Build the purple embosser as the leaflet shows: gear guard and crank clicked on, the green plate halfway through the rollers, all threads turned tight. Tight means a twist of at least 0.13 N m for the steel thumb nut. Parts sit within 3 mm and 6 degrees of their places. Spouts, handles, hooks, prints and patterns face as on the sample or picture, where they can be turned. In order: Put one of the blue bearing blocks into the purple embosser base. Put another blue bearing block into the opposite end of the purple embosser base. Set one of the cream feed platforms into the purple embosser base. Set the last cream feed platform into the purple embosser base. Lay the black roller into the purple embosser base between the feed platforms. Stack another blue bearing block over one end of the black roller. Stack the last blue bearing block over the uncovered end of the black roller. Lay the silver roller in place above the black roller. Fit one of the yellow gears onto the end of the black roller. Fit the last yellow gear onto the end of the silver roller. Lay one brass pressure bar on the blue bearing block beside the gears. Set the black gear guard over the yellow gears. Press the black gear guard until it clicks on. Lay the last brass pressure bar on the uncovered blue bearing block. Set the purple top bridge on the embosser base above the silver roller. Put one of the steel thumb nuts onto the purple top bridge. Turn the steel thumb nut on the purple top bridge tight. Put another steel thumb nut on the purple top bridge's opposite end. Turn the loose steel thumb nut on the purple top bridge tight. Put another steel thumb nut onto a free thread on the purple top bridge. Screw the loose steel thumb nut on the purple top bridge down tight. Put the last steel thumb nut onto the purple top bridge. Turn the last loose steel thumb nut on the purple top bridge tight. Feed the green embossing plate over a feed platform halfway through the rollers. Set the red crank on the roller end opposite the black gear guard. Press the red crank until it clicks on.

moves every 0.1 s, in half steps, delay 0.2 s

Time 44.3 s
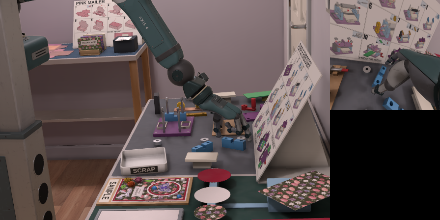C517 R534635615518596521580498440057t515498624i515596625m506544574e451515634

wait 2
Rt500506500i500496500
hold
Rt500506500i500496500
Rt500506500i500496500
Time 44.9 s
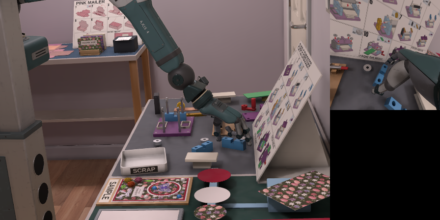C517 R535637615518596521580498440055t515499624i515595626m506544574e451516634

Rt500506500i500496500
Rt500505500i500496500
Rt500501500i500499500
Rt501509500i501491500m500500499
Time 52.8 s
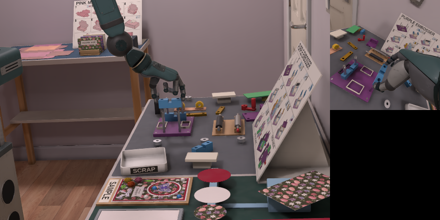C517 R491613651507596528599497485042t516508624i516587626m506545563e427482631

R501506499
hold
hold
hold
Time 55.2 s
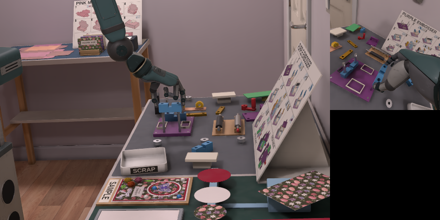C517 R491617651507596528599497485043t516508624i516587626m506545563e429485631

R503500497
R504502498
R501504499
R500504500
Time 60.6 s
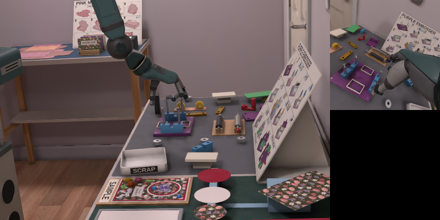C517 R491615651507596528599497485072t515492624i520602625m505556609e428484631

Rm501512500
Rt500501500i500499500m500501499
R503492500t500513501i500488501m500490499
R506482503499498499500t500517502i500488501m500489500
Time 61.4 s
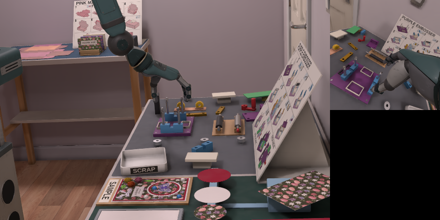C517 R493612652507596527599496487076t516502625i524592626m506594625e427482631

R588500556486478498500t501500500m500499500
R591498558486478498500t500508500i500499500m500498500
R589498557486478498500t500502500i500497500m500499500
R589498557486478495500t500509500i500496500m500494500
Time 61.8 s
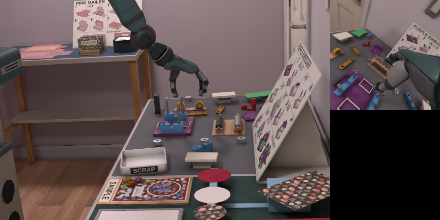C517 R511612663504598518600495504063t515508625i524587626m506585625e432492637

R589500557486478495500t500499500i500501500m500499500
R588500558487478496500t500498500i500499500
R579506550487480496500m500502500
R563514541490484496500i500499500
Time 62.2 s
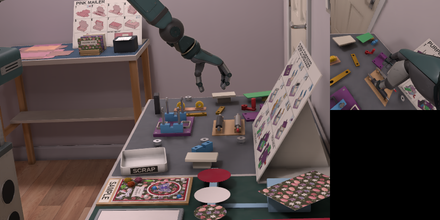C517 R528612673503600509598495519053t515514625i524584626m506582625e436502640

R545532529496490496500m500501500
R523552516497496497500
R510556507499498499500
R504544501
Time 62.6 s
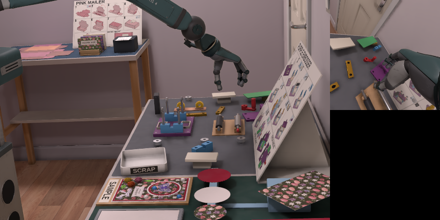C517 R542615682504600502595496531058t515511625i523584626m506583625e441521644

R500528500
hold
hold
hold
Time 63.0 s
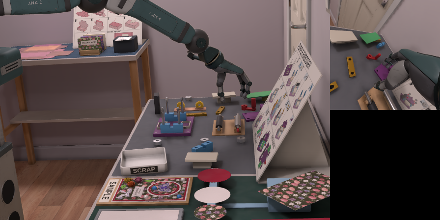C517 R543625683504600501595495532058t515510625i523584626m506584625e442531645

B504500500
B514500500
B527500500
B540500500
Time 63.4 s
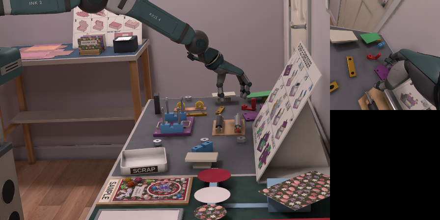C517 R544625684505600502595495532058t515510625i523584626m506584625e442531647

B550500500
B557500500
B562500500
B563500500
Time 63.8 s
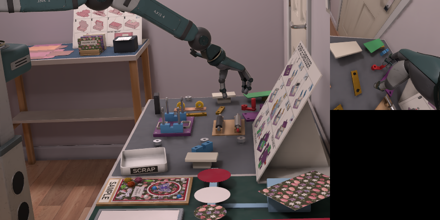C517 R547625699505600502595495532058t515510625i523584626m506584625e446531660

B561500500
B555500500
B547500500
B536500500
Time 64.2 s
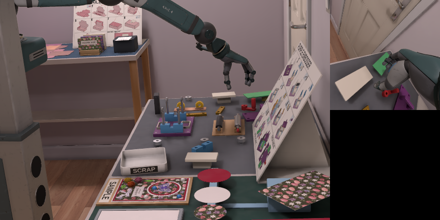C517 R555625728505600501595495532058t515510625i523584626m506584625e454531692

B524500500
hold
hold
hold
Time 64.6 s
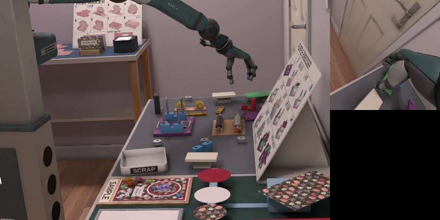C517 R558626741505600501595495532058t515510625i523584626m506584625e456531702

hold
hold
hold
hold
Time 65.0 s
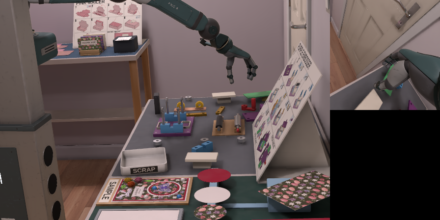C517 R558625741505600501595495532058t515510625i523584626m506584625e456531702

hold
hold
R500504500
R500508500
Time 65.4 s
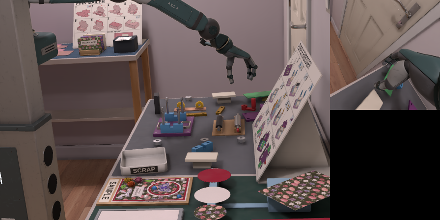C517 R558625741505600501595495532058t515510625i523584626m506584625e456531703

hold
hold
hold
hold
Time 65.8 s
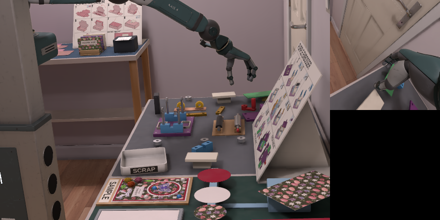C517 R558626741505600501595495532058t515510625i523584626m506584625e456532703

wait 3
R500516500
R501530499
R501536499
R503532494
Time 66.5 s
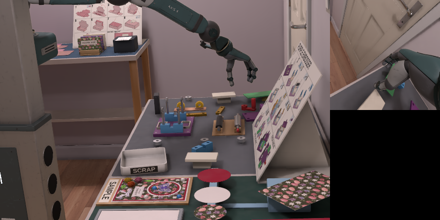C517 R558629741504600501595495532058t515510625i523584626m506584625e456534703

R507522484501502499500
R511508474501504499500
R513500469500506500500
R515498464500506500500
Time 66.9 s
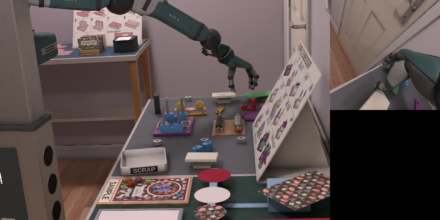C517 R559634738505600501595495531058t515510625i523584626m506584625e456541702

R510500463500506500500
R505500460500506500500
R499500460500506500500
R496498460
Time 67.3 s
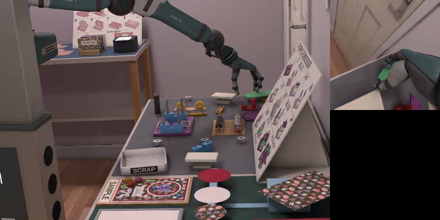C517 R562634731505600501596495527058t515510625i523584626m506584625e457542698

R490500461500504500500
R489498465500504500500
R492496476500504500500
R498490487
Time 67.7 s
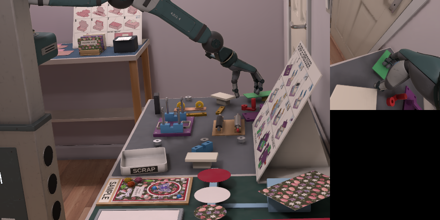C517 R560634723505600501597495523058t515510625i523584626m506584625e459536695

R498480496
R490474502
R471476511499498501500
R448484517499496504500
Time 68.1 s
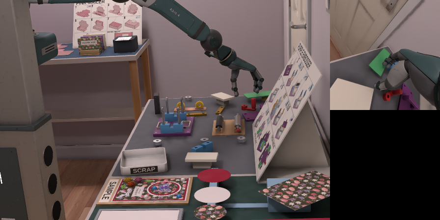C517 R559630720505600501597494522058t515510625i523584626m506584625e459528694

R430488522499494504500
R423488523499492504500
R437490520499494504500
R459494514499496504500
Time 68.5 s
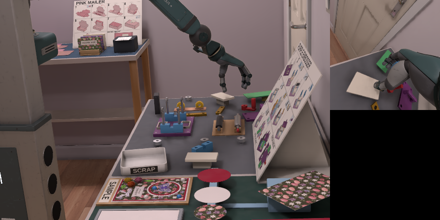C517 R547628724504600501597496525058t515510625i523584626m506584625e457518696

R482498508
hold
hold
R499500501
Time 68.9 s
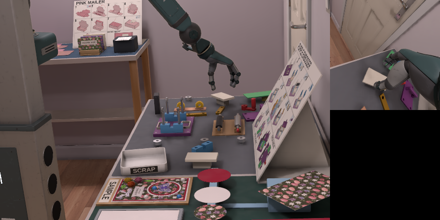C517 R540626726502600500596498528058t515510625i523584626m506584625e454510698

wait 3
R500500500497496497500
R499502499494490497500
R496504499489484495500
R494506497486480495500
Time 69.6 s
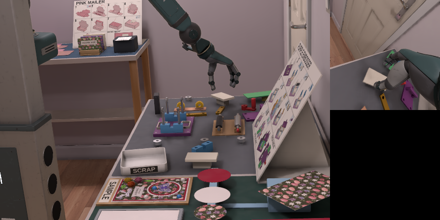C517 R540627726502600499595498530058t515510625i523584626m506584625e454510698

R494506497484480493500
R496508496486482495500
R497518497490486496500
R499528499
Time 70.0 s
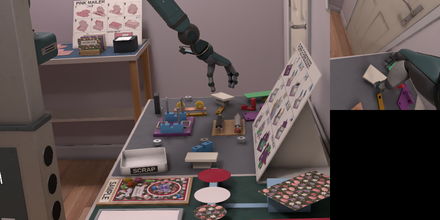C517 R539628725507599489590498544058t515510625i523584626m506584625e454510698

R500532500499498499500
R500528500
R499518501
R500504500
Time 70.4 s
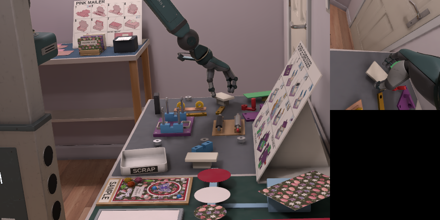C517 R539633725509599486588498548058t515510625i523584626m506584625e455514699

hold
hold
hold
Rt500504500i500496500m500495500
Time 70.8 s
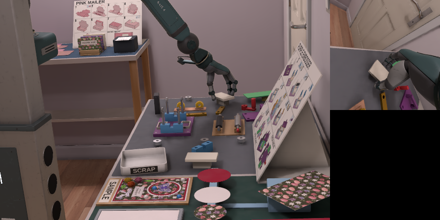C517 R539635725510599486588498548058t515510625i523584626m506584625e455516699

hold
Rt500504500i500496500m500495500
Rt500504500i500495500m500495500
Rt500504500i500495500m500495500
Rt500504500i500495500m500495500
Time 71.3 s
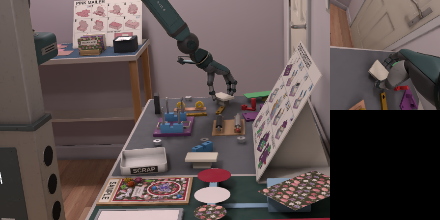C517 R539635725510599486588498548050t515514625i523580626m506579625e455516699

Rt500499500i500494500m500499500
Rt500502499i500498499m500499499
Rt500509499i500496499m500496499
Rt501517497i500495498m500493498
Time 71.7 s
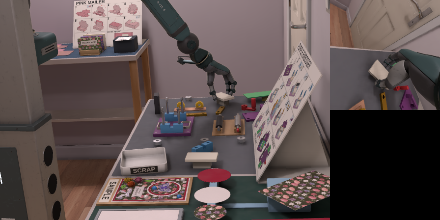C517 R539635725510599486588498548045t515515625i524575626m506575626e455516699

Rt501517497i499493499
Rt501517497i499492499m500492498
hold
Ri499491499
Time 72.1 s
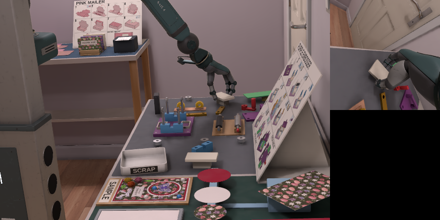C517 R539635725509599486588498548042t515517624i524575625m507575625e455516699

hold
R500492500
R500476500
R496464493
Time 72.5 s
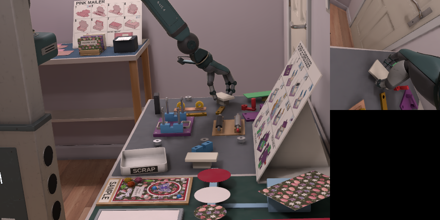C517 R539635725509599486588498548042t515517624i524575626m507575625e455515699

R488458481500504500500
R481458459501508501500
R470460436501510501500
R461462419501514501500
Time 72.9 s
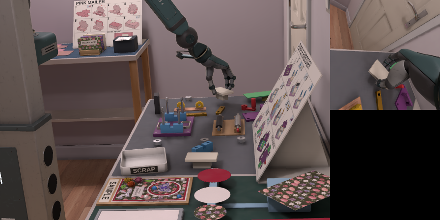C517 R537627722509599487589498546042t515517624i524575626m507575625e453506696

R458460413501516501500
R457458409501516501500
R457458409501516501500
R456460406501518501500
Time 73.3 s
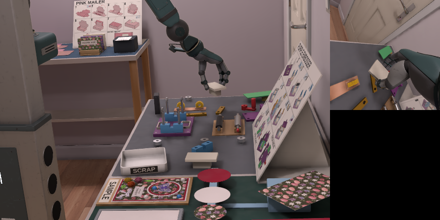C517 R530620708508599487593498538042t515517624i524575626m507575625e450496690

R456460406501518501500
R456464406501520501500
R456474404501522501500
R453486401501522501500
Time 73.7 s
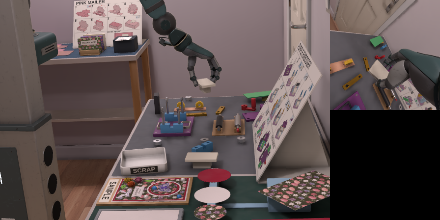C517 R519610686506599487597497523042t515517624i524575626m507575625e442481678

R452494399501522501500
R452498399501524501500
R453500398501524501500
R456500404501524501500
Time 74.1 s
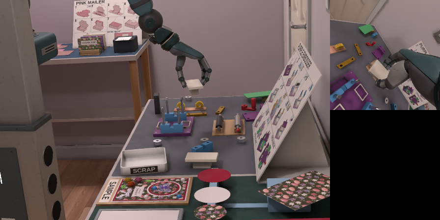C517 R508607666503599488600498507042t515517624i524575626m507575625e438476669

R460500415500522500500
R469502434500516500500
R482506461500510500500
R492506479
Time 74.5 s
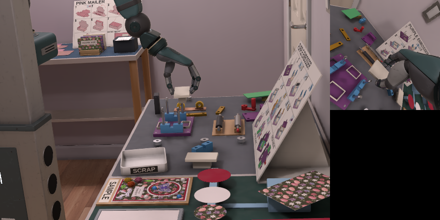C517 R500607649501599489600498491042t515517624i524575626m507575625e435475662

Rt502516497m499491498
R498500496
hold
hold
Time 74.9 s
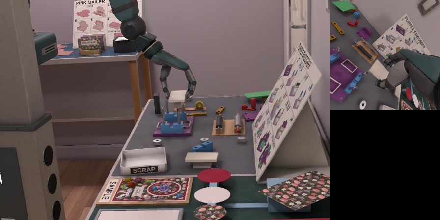C517 R498608644501599489599498487042t515517624i524575626m507575625e435475659

B504500500
B517500500
B532500500
B542500500
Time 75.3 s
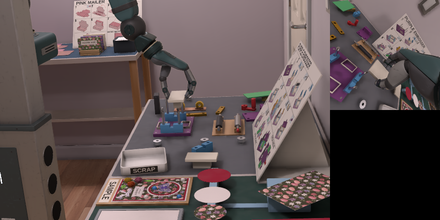C517 R498608644501599489599498487042t516517624i523574626m506574625e435475659

B542500500
B532500500
B516500500
hold
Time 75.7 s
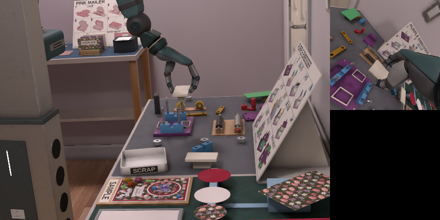C517 R502608662501599489599498487042t516517624i523574626m506574625e439475678

hold
hold
hold
Rt500516498m500492498
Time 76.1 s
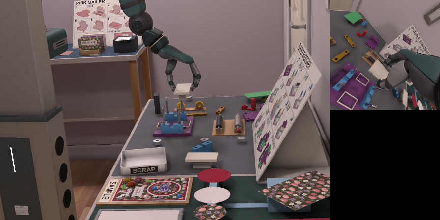C517 R503608663501599489599498487042t516517624i523574626m506574625e440475678

hold
hold
hold
R500510500
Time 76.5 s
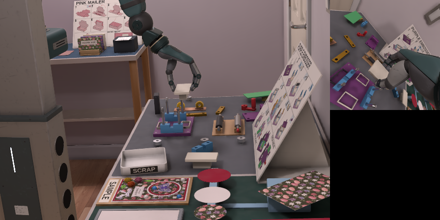C517 R503608663501599489599498487042t516517625i523574626m506574625e440475678

R500524500
R500544500499498501500
R500560503
R500566503
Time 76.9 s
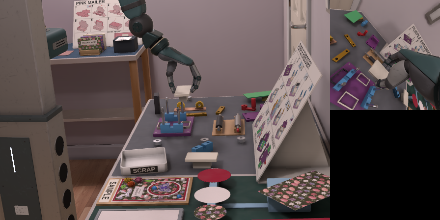C517 R503611663501599489599498487042t516517625i523574626m506574625e441477678

R501562501500498500500
R501546501
R499528501
R499512501500500500500
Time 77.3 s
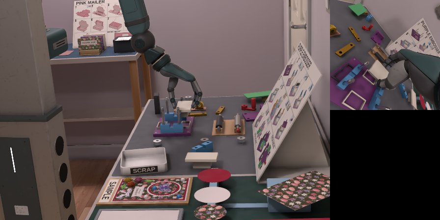C517 R503624663500599488599499488042t516517625i523574626m506574625e449487676

R500504500
hold
hold
hold
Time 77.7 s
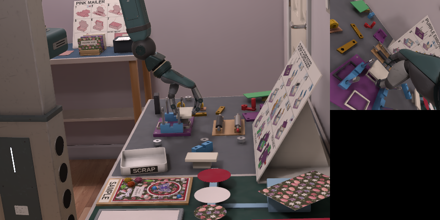C517 R503628664500599488599499488042t516517625i523574626m506574625e451491676

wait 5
Rt500517497
hold
hold
R500502503503500508500
R502506504506502517500
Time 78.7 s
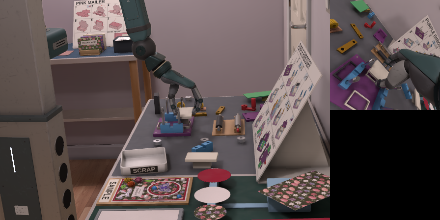C517 R503628664500599488599499488042t515517625i523574626m506574625e451491676

R504508504508502518500
R506508503505500515500
R503504500
R501502499
